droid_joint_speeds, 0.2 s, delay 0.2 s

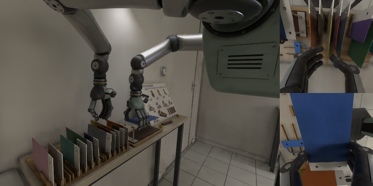R joints 99 11 -121 98 -60 5 -5, 485 -31 901, 0 1 -100, -100 -2 0, 82, tips 0 -53 144, 23 47 146, 0 47 146, -23 47 146. L joints 99 23 -113 88 -70 9 66, 565 124 956, -1 -1 -100, -1 100 -1, 17, tips 0 18 145, 23 -16 147, 0 -17 147, -23 -16 147. Torso joints 799. Base. Camera 28 496 1166, 63 -77 -14, -77 -64 5

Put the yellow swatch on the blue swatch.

[-0.02, -0.03, -0.01, -0.03, 0.00, -0.02, 0.00, 0.47, 0.000, 0.000, 0.000, 0.000, 0.000, 0.000, 0.000, 0.000, 0.000, 0.000, 0.000, 0.000, -0.02, 0.00, -0.01, 0.00, 0.01, -0.01, 0.00, 0.87, 0.000, 0.000, 0.000, 0.000, 0.000, 0.000, 0.000, 0.000, 0.000, 0.000, 0.000, 0.000, 0.000, 0.000, 0.000, 0.00]
